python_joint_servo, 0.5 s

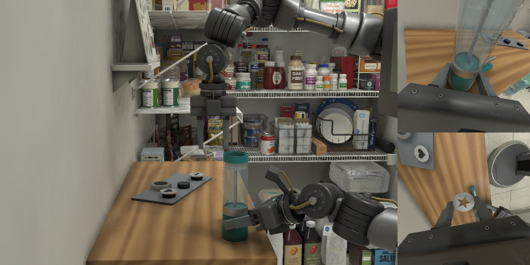R joints 108 8 -117 83 -68 21 78, 576 -101 189, 0 0 -100, -100 6 0, 48. L joints 3 9 -27 109 -15 -37 -165, 533 32 41, 75 -54 -37, -58 -81 0, 58. Torso joints 790. Camera 670 1042 415, -5 -98 -17, -100 5 0
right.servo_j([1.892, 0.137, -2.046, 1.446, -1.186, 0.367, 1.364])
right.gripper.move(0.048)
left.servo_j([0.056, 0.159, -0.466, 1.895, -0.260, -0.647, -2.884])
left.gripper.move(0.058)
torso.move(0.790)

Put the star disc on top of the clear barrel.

right.servo_j([1.965, -0.108, -2.005, 1.366, -1.185, 0.475, 1.153])
right.gripper.move(0.038)
left.servo_j([0.056, 0.159, -0.466, 1.897, -0.261, -0.647, -2.882])
left.gripper.move(0.048)
